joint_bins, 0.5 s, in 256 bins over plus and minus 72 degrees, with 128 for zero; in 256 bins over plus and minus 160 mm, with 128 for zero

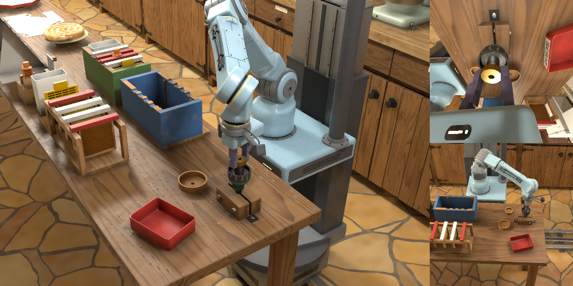R joints -11 38 49 83 -54 86 117, 482 353 964, 0 0 -100, 98 18 0, 31. Torso joints 408. Base. Camera 1089 1165 1657, -47 -70 -53, -83 56 0

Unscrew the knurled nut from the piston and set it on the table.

132 134 144 128 114 135 37 0 128 128 128 128
